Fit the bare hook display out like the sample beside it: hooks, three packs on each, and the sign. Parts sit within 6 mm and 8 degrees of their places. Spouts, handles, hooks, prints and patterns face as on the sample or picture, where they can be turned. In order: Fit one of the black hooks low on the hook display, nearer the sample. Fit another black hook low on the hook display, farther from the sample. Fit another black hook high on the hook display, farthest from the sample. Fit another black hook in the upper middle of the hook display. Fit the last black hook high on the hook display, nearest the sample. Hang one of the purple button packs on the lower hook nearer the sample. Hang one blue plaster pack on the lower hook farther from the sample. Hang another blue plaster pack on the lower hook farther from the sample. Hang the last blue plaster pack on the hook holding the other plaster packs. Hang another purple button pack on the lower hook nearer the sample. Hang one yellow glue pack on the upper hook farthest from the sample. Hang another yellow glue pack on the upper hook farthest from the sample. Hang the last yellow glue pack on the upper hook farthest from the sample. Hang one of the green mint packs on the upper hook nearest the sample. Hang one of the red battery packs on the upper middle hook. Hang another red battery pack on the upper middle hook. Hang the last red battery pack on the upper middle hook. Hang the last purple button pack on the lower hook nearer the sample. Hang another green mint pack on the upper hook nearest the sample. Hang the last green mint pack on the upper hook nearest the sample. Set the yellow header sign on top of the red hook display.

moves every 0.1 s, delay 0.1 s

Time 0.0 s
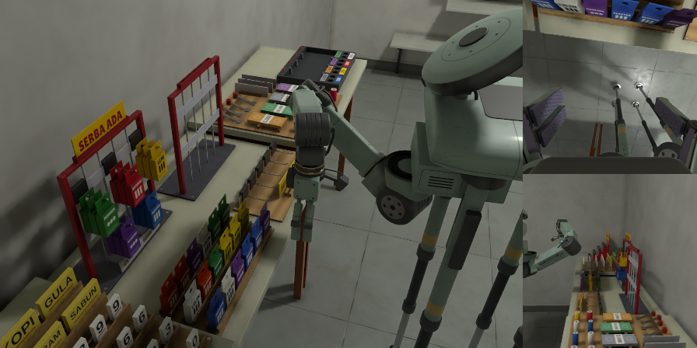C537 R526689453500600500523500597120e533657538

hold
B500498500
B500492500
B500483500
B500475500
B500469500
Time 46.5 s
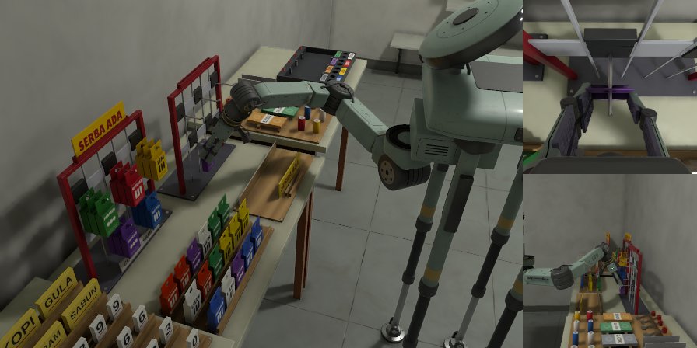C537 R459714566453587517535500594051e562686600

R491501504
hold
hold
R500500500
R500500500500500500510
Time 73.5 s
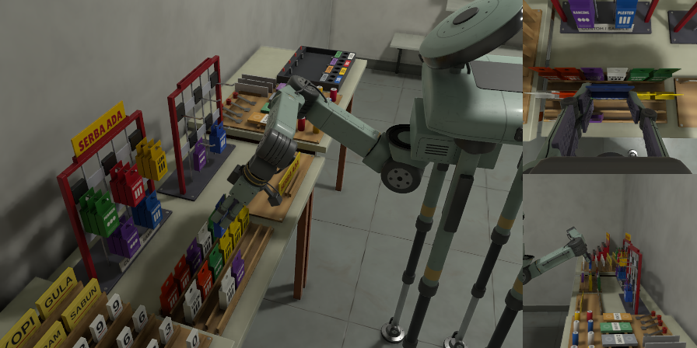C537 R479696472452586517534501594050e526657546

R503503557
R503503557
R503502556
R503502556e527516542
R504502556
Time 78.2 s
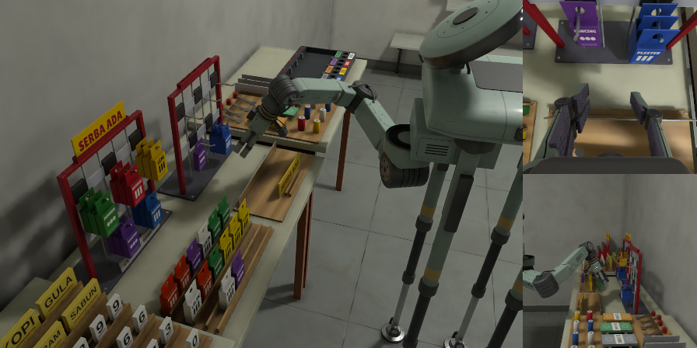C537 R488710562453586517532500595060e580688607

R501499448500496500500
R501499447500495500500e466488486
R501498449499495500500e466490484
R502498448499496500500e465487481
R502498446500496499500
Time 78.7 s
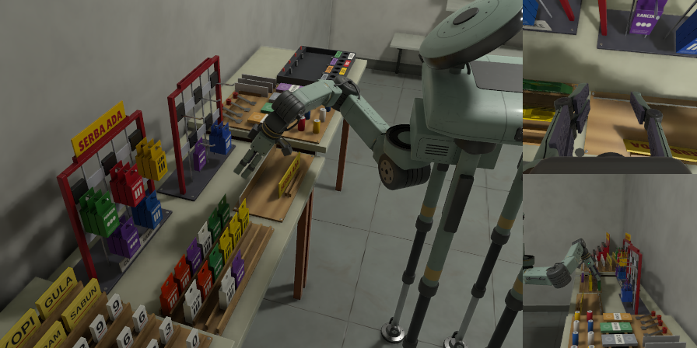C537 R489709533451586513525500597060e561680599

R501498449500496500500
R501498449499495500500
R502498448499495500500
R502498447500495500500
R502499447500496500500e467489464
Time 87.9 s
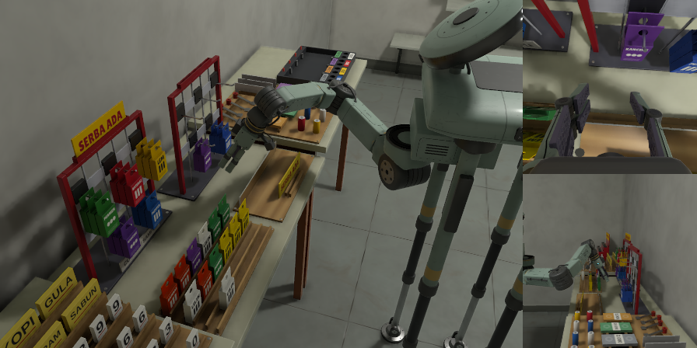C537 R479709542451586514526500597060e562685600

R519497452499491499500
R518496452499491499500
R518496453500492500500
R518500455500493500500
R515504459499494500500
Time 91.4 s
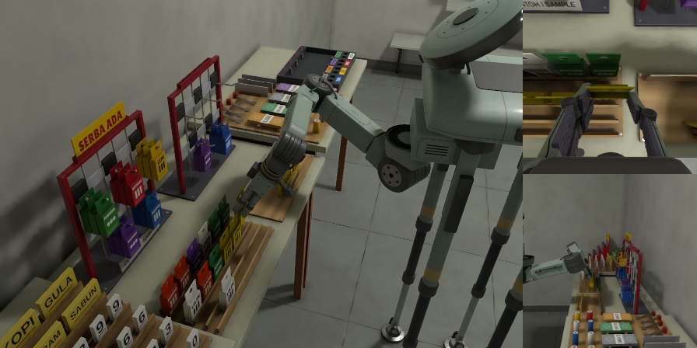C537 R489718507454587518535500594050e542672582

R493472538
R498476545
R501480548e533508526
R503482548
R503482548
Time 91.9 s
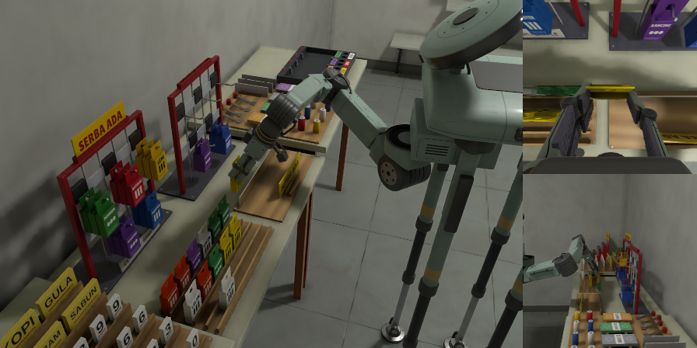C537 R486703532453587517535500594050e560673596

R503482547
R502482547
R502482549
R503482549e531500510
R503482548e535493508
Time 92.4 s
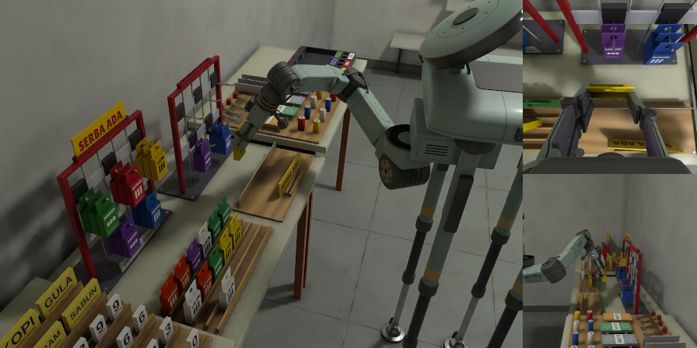C537 R488693558454587517535500594050e577676604

R503482547e529494505
R503481549
R502482547500499501500
R502482547
R501483548501500500500
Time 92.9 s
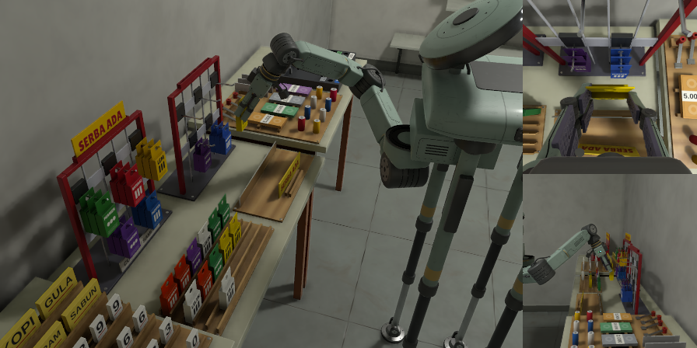C537 R489683585453587516534501594050e589675606

R497487546
R493492540
R490498528
R490502517
R494503508
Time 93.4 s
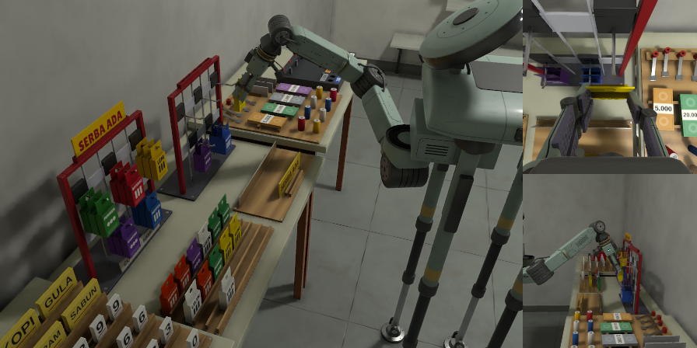C537 R485679603453587517534500594050e589675606

R498501502
hold
hold
R491504502
R481508506
R472507510
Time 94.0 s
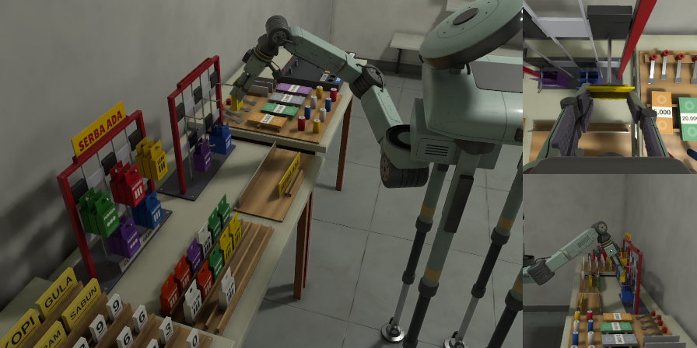C537 R484680604453587517534500594050e588675606

R469504512
R474502509
R482502506
R491501504
hold
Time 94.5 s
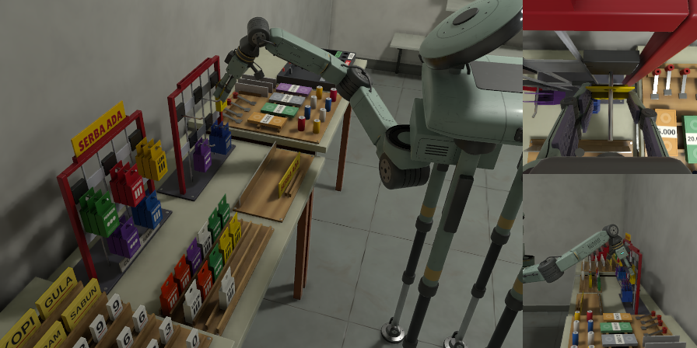C537 R470683609453587517534500594050e577675603

R500500500
hold
R500500500500500500510
hold
hold
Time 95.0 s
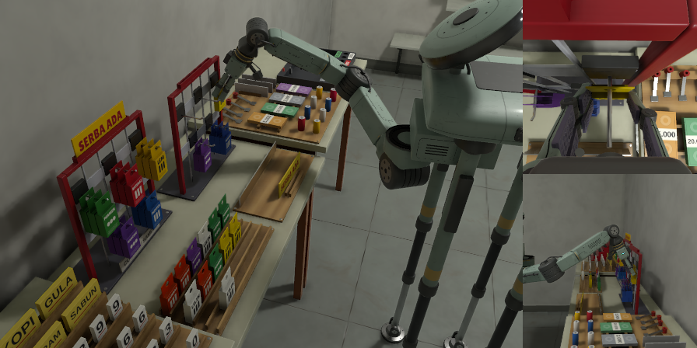C537 R469683610453587517535500594052e576675603

hold
R502499499
R514496494
R526492488
R530493477e521502506
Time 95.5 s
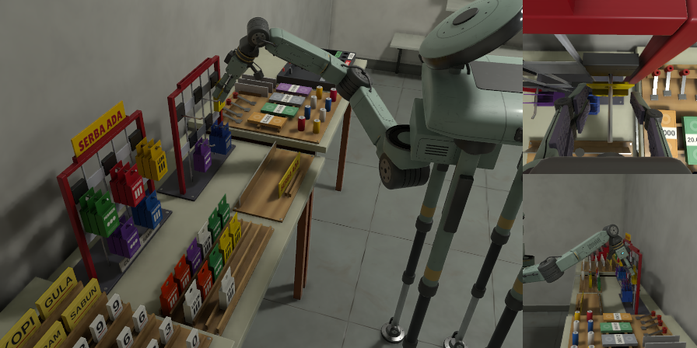C537 R473682608453586518535500594061e581674604

R527498464
R516506456
R509510451499499499500
R504512448499497499500
R502512450499495500500
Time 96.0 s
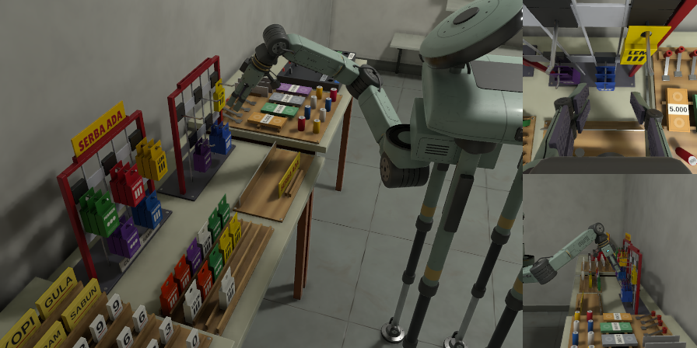C537 R483683586453586517534500594061e585675605

R502512448499495500500
R502512449500495499500
R503512449500495499500
R503512450499495500500
R502513449499495500500e479498493
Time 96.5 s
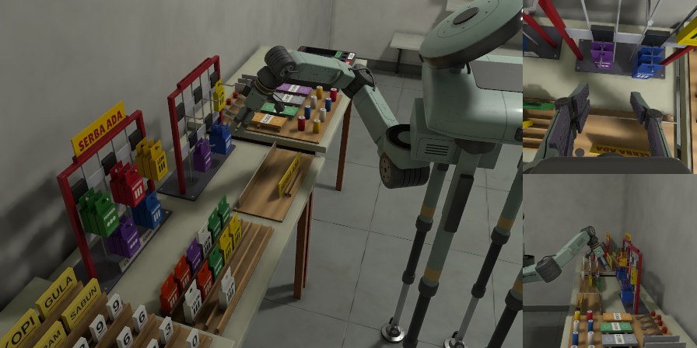C537 R485689561452586514526499597061e579673604

R502512451499495500500e476498491
R502512451500495500500
R503512449500495500500
R503511450499496500500
R503512451499496499500
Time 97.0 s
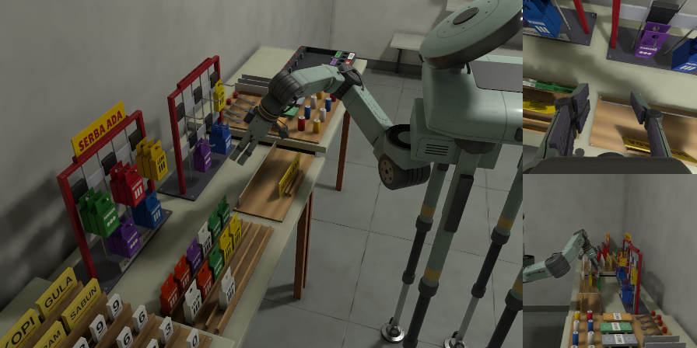C537 R486696533450586509517499599061e567670598

R502512450500495500500
R502511451500495500500
R503511451499495500500
R503513452499495500500e469499475
R501516457e464512475
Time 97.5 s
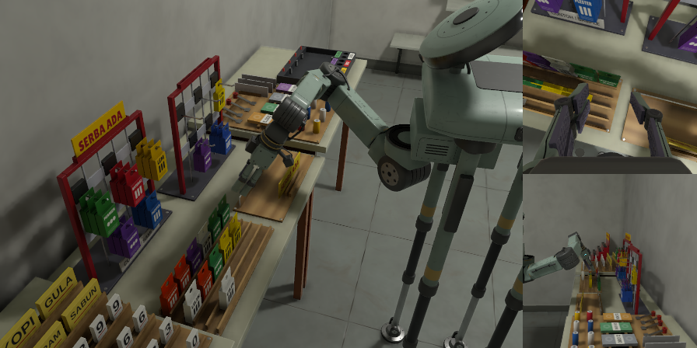C537 R488703504450586504508500600061e547665583

R500519464e466516476
R499519477
R498516489
R499510497
hold
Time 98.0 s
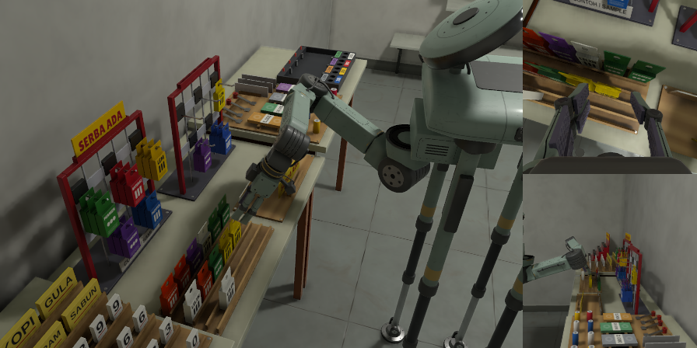C537 R488712490450587504507500600061e537670576

R500500500
hold
R499502500500499500500
R499511500500498500500
R499520501500497500500
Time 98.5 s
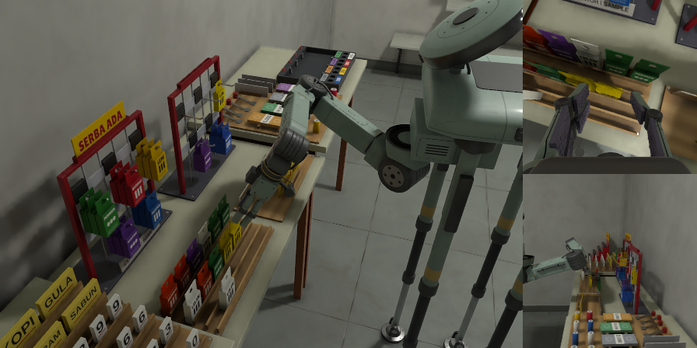C537 R488713490450586503506500600061e537670576

R495521502
R492518503500501500500
R497511502500508500500
R503505500500515500500
R504503499500519500500
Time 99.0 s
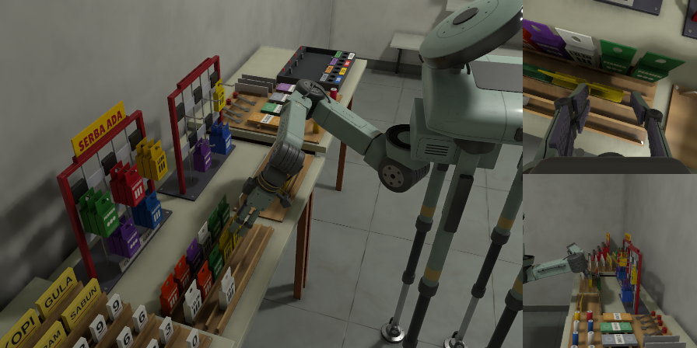C537 R486722491450587506511500599061e536674576

R503504498500519500500
R499509499500511500500e490503488
R495513500e494508496
R496510501
R499503500500500500500
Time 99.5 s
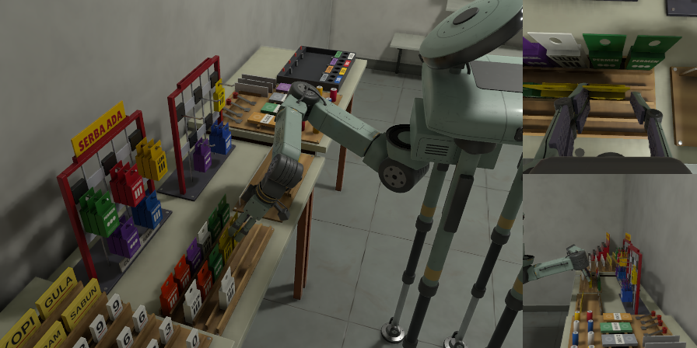C537 R485727490453587516532500595061e531673569

hold
R500500500500500500489
hold
hold
hold
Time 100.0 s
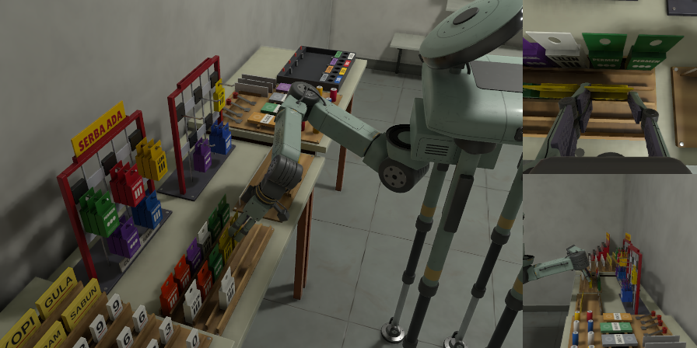C537 R485727490453587516532500595051e531673569

R500498500500500500497
R500490500
R500480501
R500470504500500500496
R500465511500500500508
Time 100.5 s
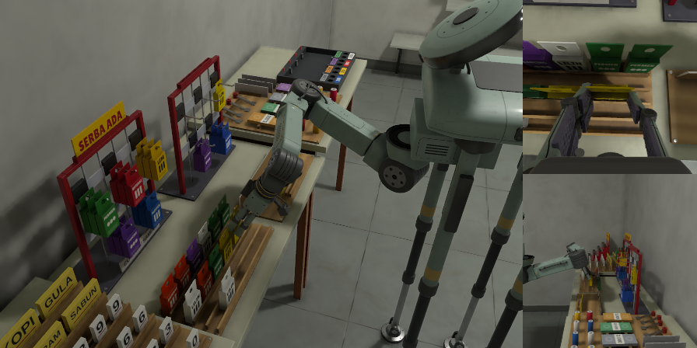C537 R486719491452587516532500595050e533669570

R501467526
R502474540e526500530
R502480548
R502484549
R502484551501501500500
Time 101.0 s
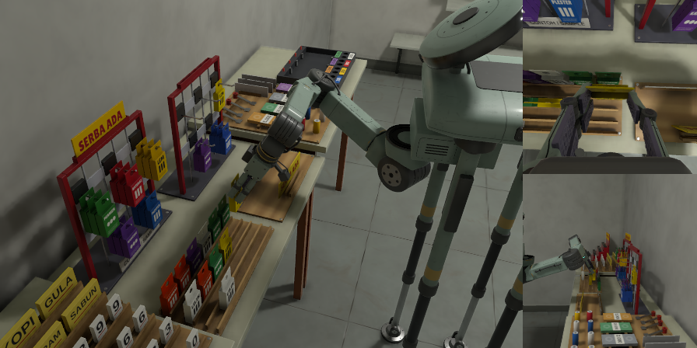C537 R486705512452586515532501595050e548669586

R502484550
R502484551
R502484550e532511522
R502484550500501500500e530512519
R502484550e532507516
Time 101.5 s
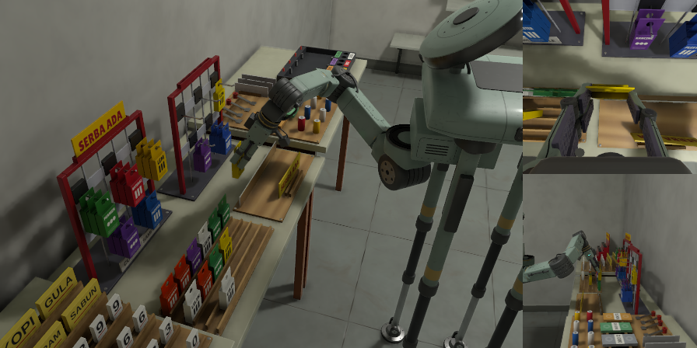C537 R487696540453587516533501594050e566674599

R503485550e538494512
R503484550e536493509
R502483551501501500500
R502485550
R502484551
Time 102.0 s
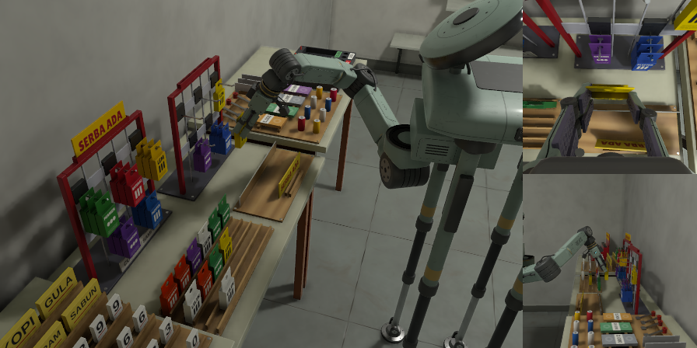C537 R488688565453587517534500594050e581673604

R502484549
R502485549
R501486549
R497489547
R493494540500501500500
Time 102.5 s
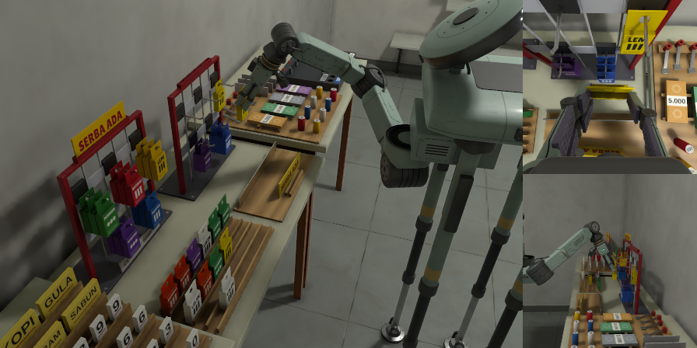C537 R489679595453587516534500594050e590675606

R490499529
R489502519
R493502509
hold
hold
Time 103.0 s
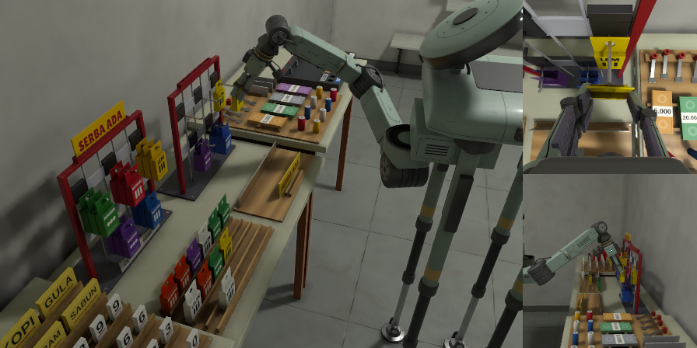C537 R485680604453587517534500594050e588676606

hold
R492504502
R483508505
R479507507
R481504507
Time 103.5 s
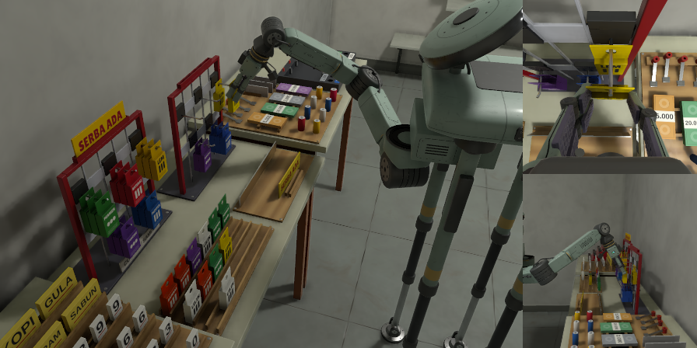C537 R480682605454587517534500594050e586676606

R486502505
R491503503
R495502502
hold
hold
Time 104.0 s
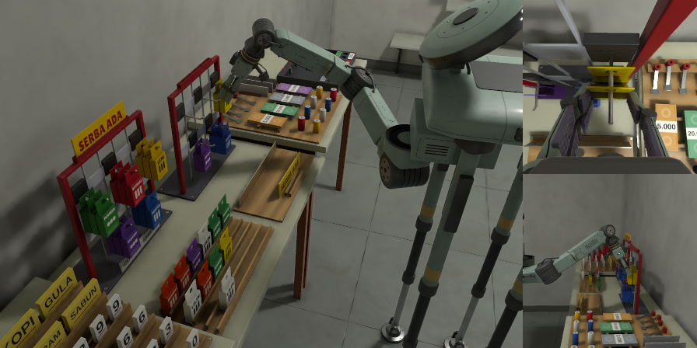C537 R474683607453587517534500594050e580676605

hold
R501500500500500500510
hold
hold
hold
hold
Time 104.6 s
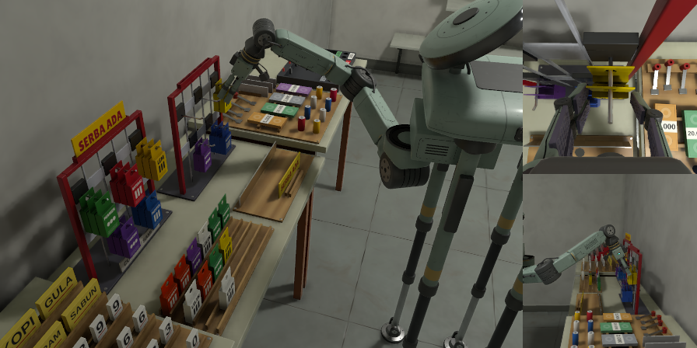C537 R475683607453587517534500594061e581676605

hold
R507498497
R520493492
R528492482e519501504
R527495469e515501503
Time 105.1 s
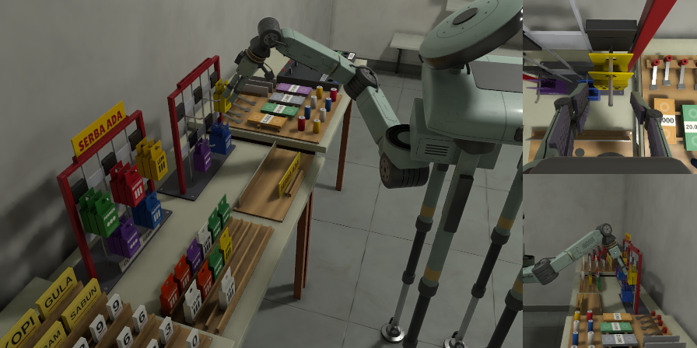C537 R480681605453587517535500594060e584676605

R518502459
R508507452
R501510448500498500500
R498511449500497500500
R498511448499496499500
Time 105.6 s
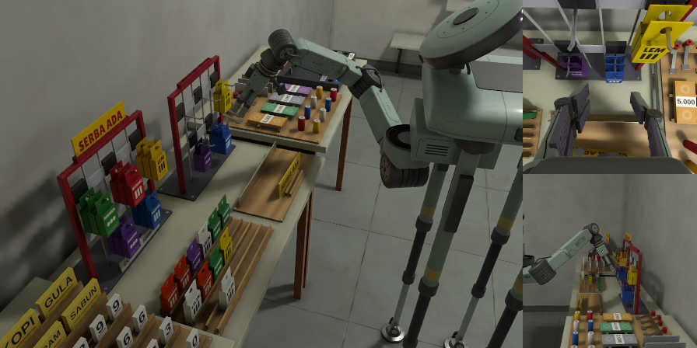C537 R487683581452586517533500594060e587675606

R498511448499495499500
R498511448499495500500
R498511448500495500500
R498511449500495500500e474496491
R498511450499496500500
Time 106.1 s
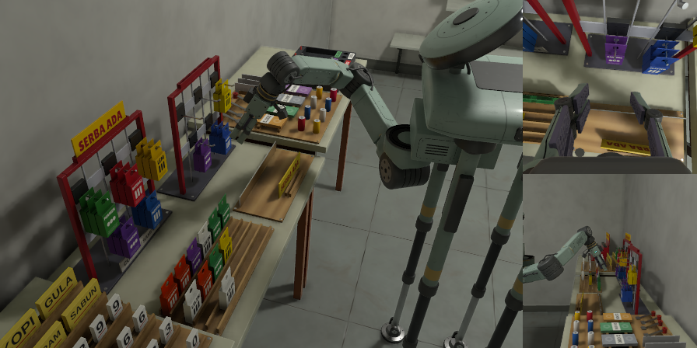C537 R486690550451586513524499597060e574672602

R498511450499496500500
R498510449500495500500
R498510450500495500500
R498511449499496500500
R498511450499496500500
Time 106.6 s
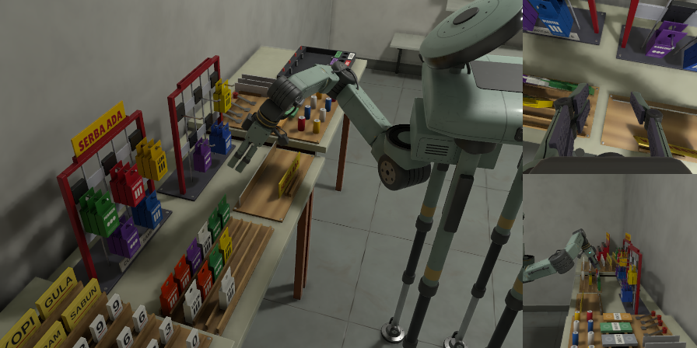C537 R485696522450586509517500599061e559666592

R499510451500495500500
R498510450500495500500
R498510450499496500500e463505471
R498511449499496500500e459514469
R498512450499496500500e465508466
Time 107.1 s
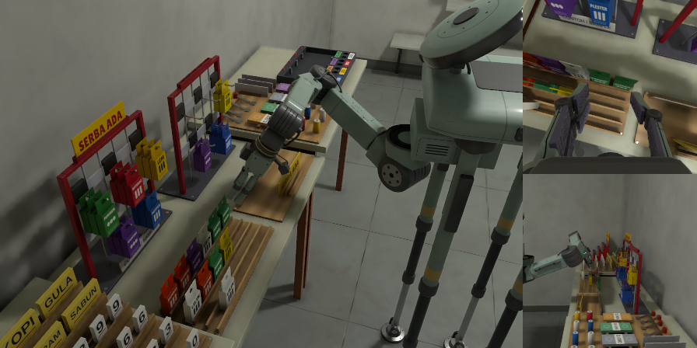C537 R484701497450587505510500600060e544664580

R498514453500496500500e472501466
R498516459
R497518470
R497517484
R498513494
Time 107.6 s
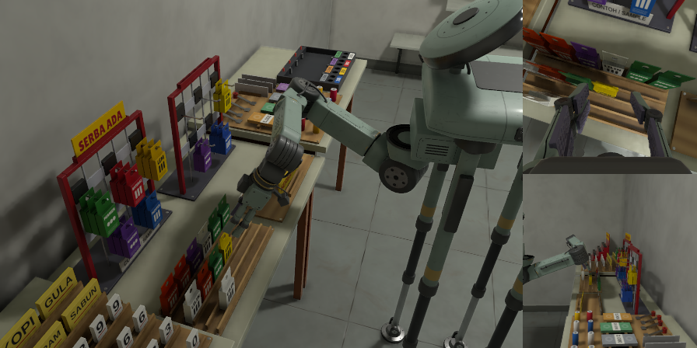C537 R483711475450587503506499600060e529667562

R499506499
hold
R500500500
hold
R499506500
R499516500500501500500
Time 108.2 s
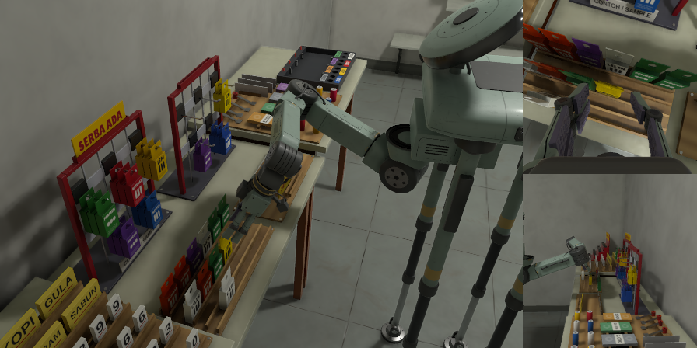C537 R483713475450587503506500600060e528667562

R496522501
R493521503
R494515503500505500500
R500508501500512500500
R504503499500517500500
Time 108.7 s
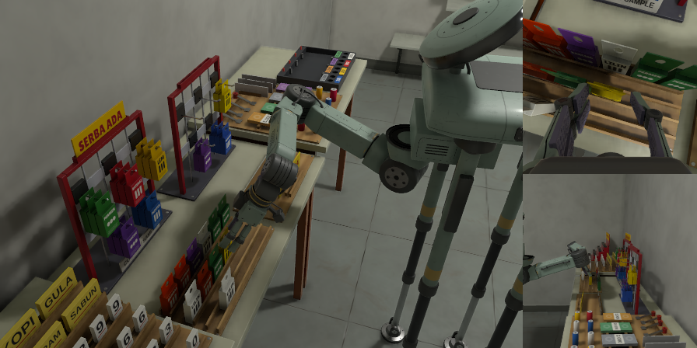C537 R480722476450587505510500600060e527671562

R504502499500519500500
R501506499500515500500
R496512500500507500500e494507493
R495512501
R497507501
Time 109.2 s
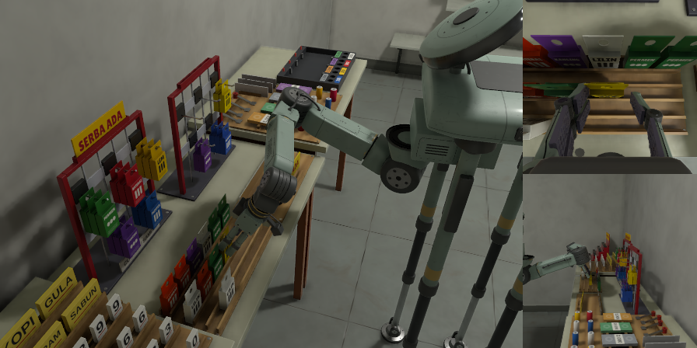C537 R480726475453587518536500593060e523671554

hold
hold
R500499500500500500489
hold
hold
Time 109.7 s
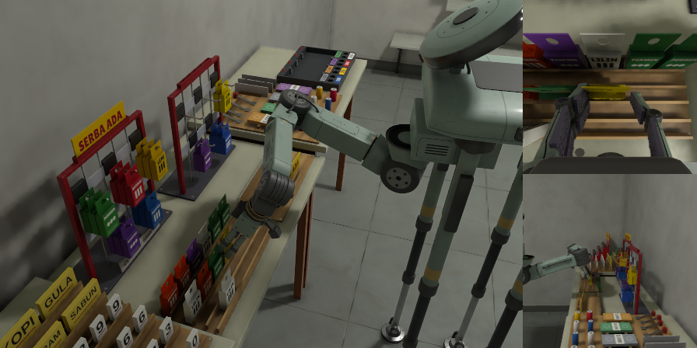C537 R480727475453587518535500594057e523671554

hold
hold
R500501500500500500497
R500495500
R500486500500500500496
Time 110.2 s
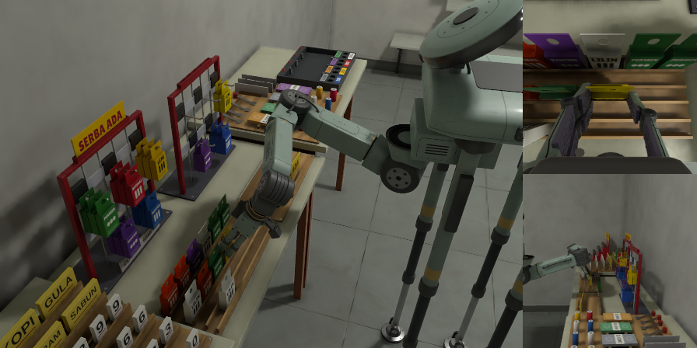C537 R480727475453587518535500594050e523671554

R500474503500500500508
R501465508
R503465520
R505472535
R506479546e525499540
